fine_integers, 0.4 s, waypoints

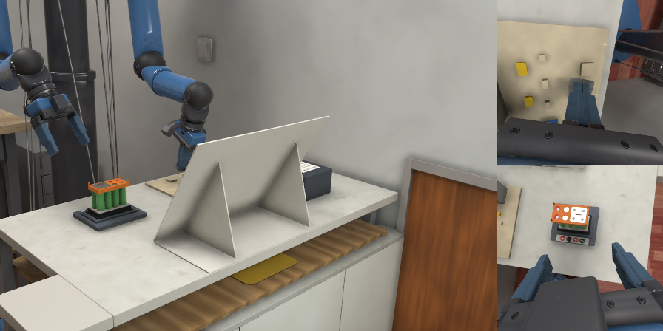R 511 -31 174, 39 37 -84, 68 -73 0, 94. L 392 281 66, -29 -13 -95, -90 -29 32, 0. Base. Camera 1901 -62 562, -90 32 -31, 33 94 4
51100,-3110,17434,-26310,-10381,-7732,9395,39175,28124,6568,23104,-16690,-2380,44,0,0,0

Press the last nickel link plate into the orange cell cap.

51159,-3158,17402,-26302,-10375,-7724,9395,48929,17223,10966,24535,-16730,-1682,4,-6,-11,0
